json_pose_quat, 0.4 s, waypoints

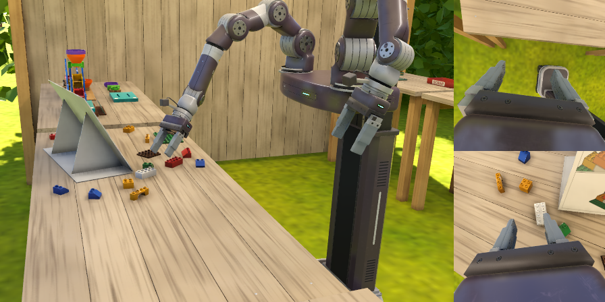R 609 -38 86, 58 38 -72, 55 -84 0, 55. L 262 496 243, 37 -13 -92, -10 -99 10, 94. Base. Camera 901 1438 543, -32 -90 -29, -95 32 3
{"right": {"position": [0.609, -0.038, 0.086], "rotation": [0.106, -0.888, -0.264, -0.361], "gripper": 0.055}, "left": {"position": [0.262, 0.496, 0.243], "rotation": [0.060, 0.979, -0.039, 0.191], "gripper": 0.094}, "base": [0.000, 0.000, 0.000]}

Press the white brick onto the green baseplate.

{"right": {"position": [0.651, -0.045, 0.086], "rotation": [0.102, -0.891, -0.254, -0.363]}, "left": {"rotation": [0.060, 0.979, -0.040, 0.190]}}
